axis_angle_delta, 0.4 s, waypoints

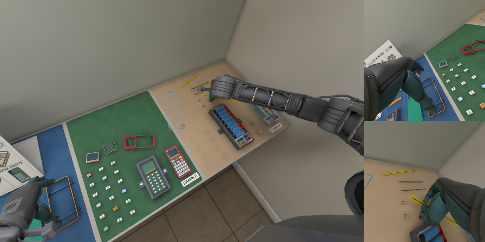R 513 -362 873, 2 0 -100, 72 -69 2, 0, tips 17 34 106, 19 55 108, 6 44 66, -10 41 59. L 368 312 980, 0 1 -100, -100 0 0, 96, tips 15 12 123, 21 -106 124, 4 -106 125, -13 -107 122. Base. Camera 184 50 1499, 39 -30 -87, -51 -86 7

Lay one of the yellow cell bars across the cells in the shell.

right position: -8.3 0.1 -0.2; rotation: 0.01 0.02 -1.00 35.7; gripper: 0.0; thumb: 0.1 0.2 -0.1; index: 0.1 -0.3 -0.2; middle: 0.0 0.0 0.0; ring: 0.0 0.0 0.1
left position: 0.0 0.0 0.0
base: 0.0 0.0 0.0
